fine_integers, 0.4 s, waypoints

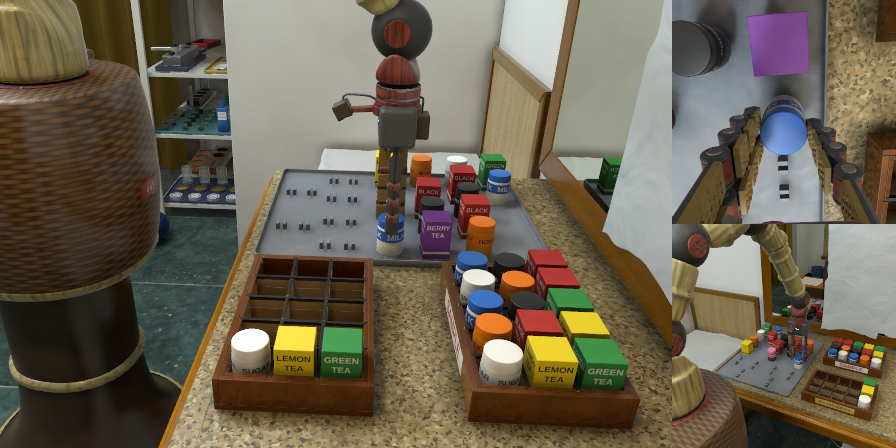R 629 -53 70, 1 1 -100, 10 -100 -1, 40. Base. Camera 658 -889 459, -12 89 -44, 99 15 2
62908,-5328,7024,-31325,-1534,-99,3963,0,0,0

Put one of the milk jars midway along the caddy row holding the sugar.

62055,-6667,14001,-31323,-1536,-113,3580,-11,12,1
